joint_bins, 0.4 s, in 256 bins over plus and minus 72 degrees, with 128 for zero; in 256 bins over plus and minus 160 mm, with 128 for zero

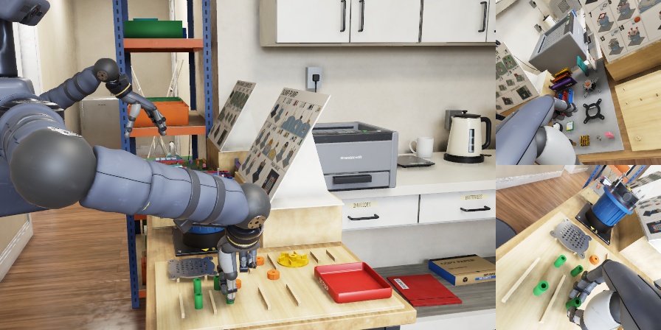R joints 87 98 -107 109 122 -55 -75, 357 -410 33, 0 1 -100, 37 93 1, 10, tips 15 35 124, 23 60 125, 7 60 125, -10 43 57, -21 42 52. L joints 66 71 -41 126 70 -91 47, 471 305 240, 0 0 -100, -100 0 0, 96, tips 15 12 123, 21 -106 124, 4 -106 125, -13 -107 122, -28 -104 102. Torso joints 635. Base. Camera -62 -1149 446, 52 83 -20, 85 -53 -1

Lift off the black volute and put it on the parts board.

128 128 128 128 128 128 128 35 128 128 128 129 131 128 127 131 128 128 128 128 128 128 128 128 128 128 128 128 128 128 255 128 128 128 128 128 128 128 128 128 128 128 128 128 128 128 128 128 128 128
